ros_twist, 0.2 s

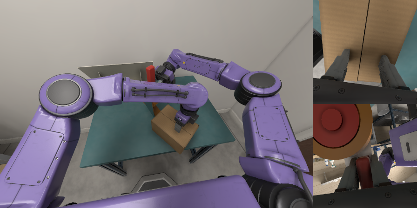R 491 -34 238, -59 71 -38, -78 -62 6, 27. L 356 -169 117, 0 0 -100, 60 -80 0, 60. Base. Head -8 50. Camera 126 -10 572, 64 -9 -77, -14 -99 0

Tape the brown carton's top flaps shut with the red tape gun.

right_twist: {linear: {x: -0.003, y: -0.005, z: 0.011}, angular: {x: 0.00, y: 0.00, z: 0.00}}
right_gripper: {position: 0.000}
left_twist: {linear: {x: 0.000, y: 0.000, z: 0.000}, angular: {x: 0.00, y: 0.00, z: 0.00}}
left_gripper: {position: 0.060}
cmd_vel: {linear: {x: 0.000, y: 0.000}, angular: {z: 0.00}}
head: {pan: 0.00, tilt: 0.00}
